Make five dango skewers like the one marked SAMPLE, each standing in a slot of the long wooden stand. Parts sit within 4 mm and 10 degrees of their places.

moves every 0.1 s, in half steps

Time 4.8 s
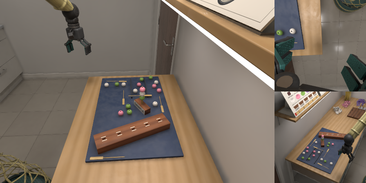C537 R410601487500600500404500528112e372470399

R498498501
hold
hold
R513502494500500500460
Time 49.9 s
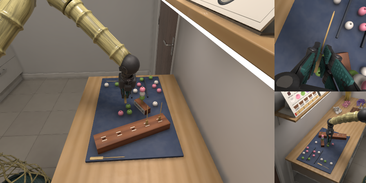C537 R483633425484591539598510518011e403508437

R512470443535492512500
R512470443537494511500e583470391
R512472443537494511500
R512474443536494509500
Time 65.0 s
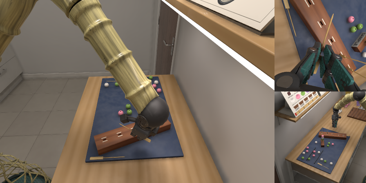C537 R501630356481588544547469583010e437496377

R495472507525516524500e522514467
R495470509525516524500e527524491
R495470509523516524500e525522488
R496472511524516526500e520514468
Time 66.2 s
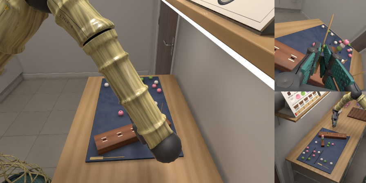C537 R497618366463538585585477548010e450507356

R494518519521506530500
R494520516521506530500
R494520514518504529500
R493520512518504527500
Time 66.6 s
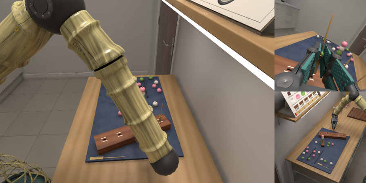C537 R497623370460513591591492542010e457517347

R491522513515502522500
R490522512510500515500
R491518509503500507500
R489512505
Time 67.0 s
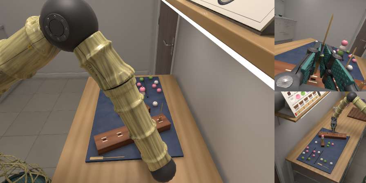C537 R497629372459501591591501541010e460523343

hold
hold
hold
R488494503
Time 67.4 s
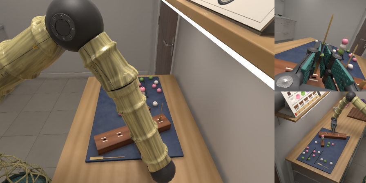C537 R496630372460501592592501540010e459520344

hold
hold
R495498503
R493498503
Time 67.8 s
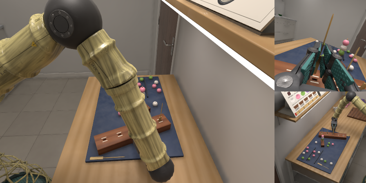C537 R495629372460501591591500540010e458519345

hold
hold
hold
hold
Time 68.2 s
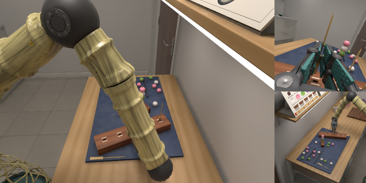C537 R494629373460501591591500540010e459520344

R504504500
R507506501
R510510502503500501500
R512516501
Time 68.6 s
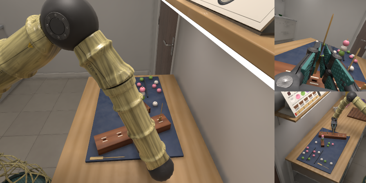C537 R495629373459501591591500541010e460522343

R509520500503502501500
R506520499
R502520499
R500520500e518536496
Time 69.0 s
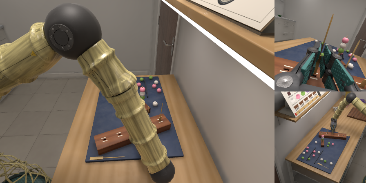C537 R497633373460499592592500540010e463527341

R498522501
R496530502
R496532502
R496524502
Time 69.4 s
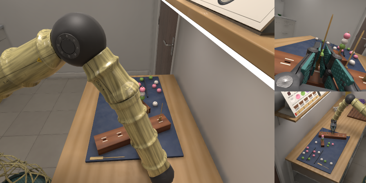C537 R497639373460499592592500540010e465531341

R496512502
hold
hold
R495498503499500498523
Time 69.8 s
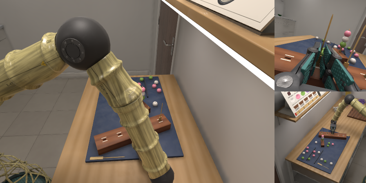C537 R497641373460499592592500540010e465532341

hold
hold
hold
R496496500
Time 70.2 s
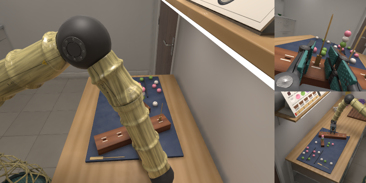C537 R497641373460499592592500540033e465531341

R499486494
R501470488
R500440491498500496500
R496414502497498493500
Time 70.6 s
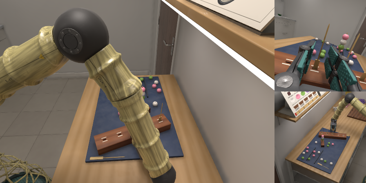C537 R498634371460500592592499540033e462525343

R490398516491498486500
R485392529488498479500
R482396545484498472500
R478404560482496468500e454446556
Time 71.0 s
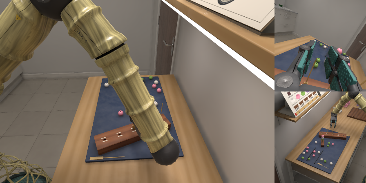C537 R497612376460514591591490541033e446502354

R476416574480494468500
R474432584480494468500
R475448590480492468500e463480569
R479460595478490468500e464488577
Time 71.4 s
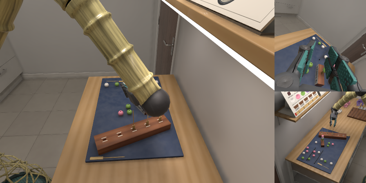C537 R490596394463538585584474548033e425486373

R484476599479490470500e466496581
R486490600480490472500e461500585
R492504597480488472500e454504589
R497516595480488472500e442504595
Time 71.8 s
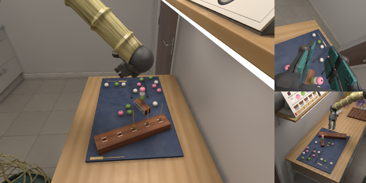C537 R483591417467559574572465560033e411483393

R492522597478486473500e428506599
R473512604478486473500e419510599
R460512606477484471500e417516600
R457516603477484471507e425526598
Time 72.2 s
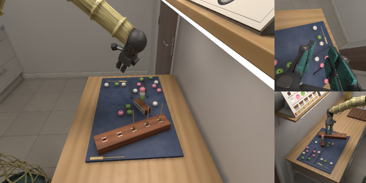C537 R481596438473576559557463573033e394485414

R463526602476482474500e431538596
R472536598475482476500e438548592
R485548592476482478500e436552589
R486552589476480478500e435556587
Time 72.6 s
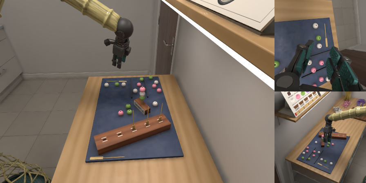C537 R474603460482590541539469586040e379494435

R473552591476480478500e436564582
R469552591474480479500e436570580
R472560585473478482500e444576576
R480570578473478482500e450580571
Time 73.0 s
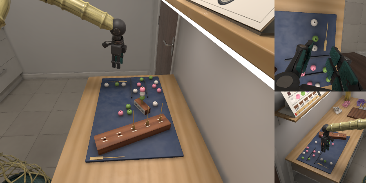C537 R468616479491598520520482596040e366510452

R483582570474480484500e456586566
R480586563478480486500e466588559
R483588548484484490500e481578547
R492586533489492492500e492566535
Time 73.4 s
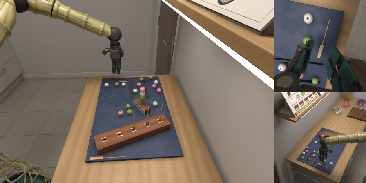C537 R465634493499600502505498600040e359528465

R496566515494496496500e502544521
R498542505e505524511
R498516501
hold
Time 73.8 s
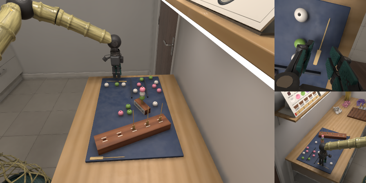C537 R464645495501600499503501600040e359535468

hold
R500500500
hold
R502500499
R504500498
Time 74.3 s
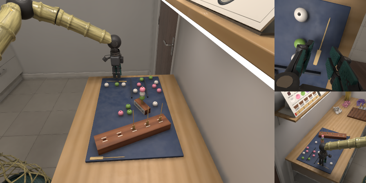C537 R464645495501600500503500600040e360535468

R504502498
hold
hold
hold
R502506499500500500488
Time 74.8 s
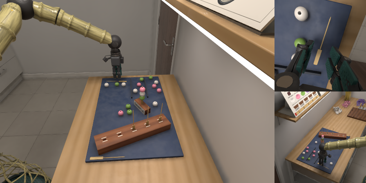C537 R465645495501600500503500600040e360535468

R504516500
R504532500
R504540500501502502500
R503534501e511522508
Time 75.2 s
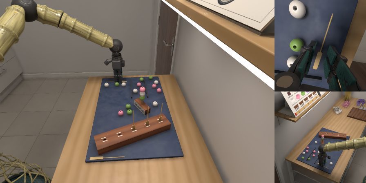C537 R466653495500600500504500600028e363538469

R500524500e503518507
R497516499
R500506500
R500504500
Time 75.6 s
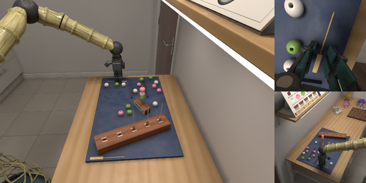C537 R466655495500600500504500600028e364540470

hold
R500504500500500500490
R500504500500500500490
R500504500500500500490
R500504500500500500481
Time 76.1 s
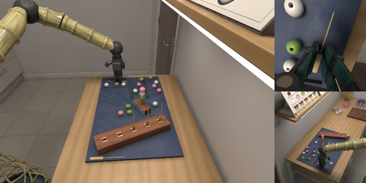C537 R466655495500600500504500600018e364540470

hold
hold
hold
hold
R499488498
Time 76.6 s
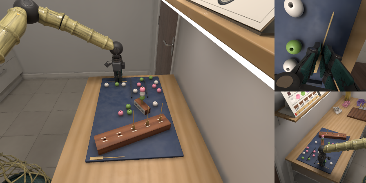C537 R466655495500600500504500600011e364540470

R500470496
R502448477503500501500
R503438452505504502500e496448478
R506436430513510505500e510432466
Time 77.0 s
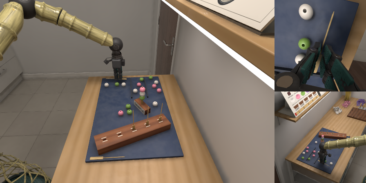C537 R467646490499600502505498600011e363532467

R508444420519516511500e530420452
R509450418523520515500e547416442
R507454419526522516500e554420436
R507458419526520516500e558424432
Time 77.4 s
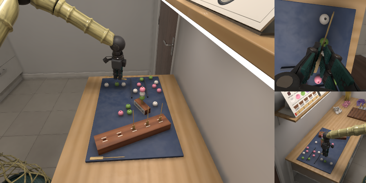C537 R468636475493598517518484597011e372514455

R505460420525520519500e563432429
R507462419526520521500e568438425
R509464418524520522500
R509466418524520522500
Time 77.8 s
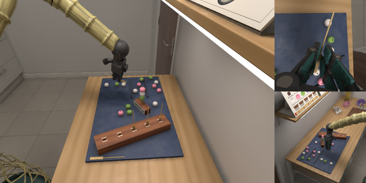C537 R470627455483590540538469587011e386500438

R508466416522518523500e572454414
R507468414523518524500e570464415
R508470416523518524500e571470412
R508472416523516524500e573476407
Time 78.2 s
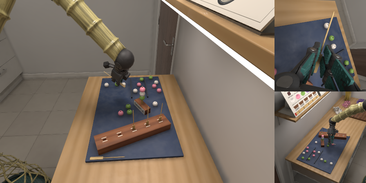C537 R472619436475577558556462574011e401492419

R507474414522514527500e572482405
R506476412520514528500e572490405
R509476413520514528500e570496406
R509480413521512530500e568502407
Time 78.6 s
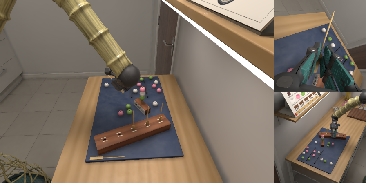C537 R474614418468561573571465561011e416488399

R506482412521512530500e567510405
R508486412521510530500e564514407
R508488412521508530500e565522409
R508494412521508530500e564530411
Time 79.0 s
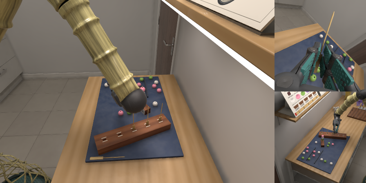C537 R476611398463541583583473549011e430491378

R508498412520508532500e563536414
R508506412520506532500e564544416
R507514414519504531500e564552418
R505528420519502531500e564562422
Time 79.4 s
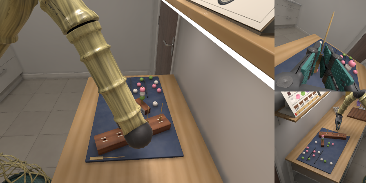C537 R478612379461519590590487542011e444500360

R506538430518502527500e562570430
R504550445513502523500
R504554462510500515500
R500552478504500509500
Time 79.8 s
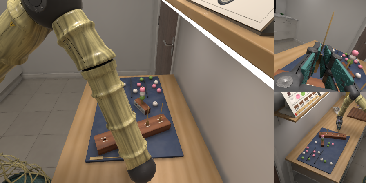C537 R480622366460502592592499540011e456515347

R496542491502500504500
R493528499
R492514502
R490502503
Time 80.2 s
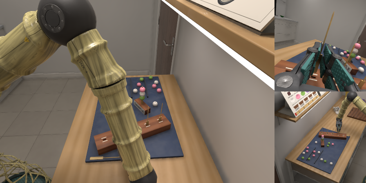C537 R481630364460500592592500540011e459520345

R488496503
hold
hold
hold
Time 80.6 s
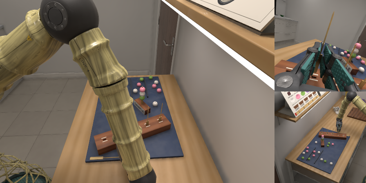C537 R480630364460501592592500540011e458518346

hold
R495500503
R495500503
hold
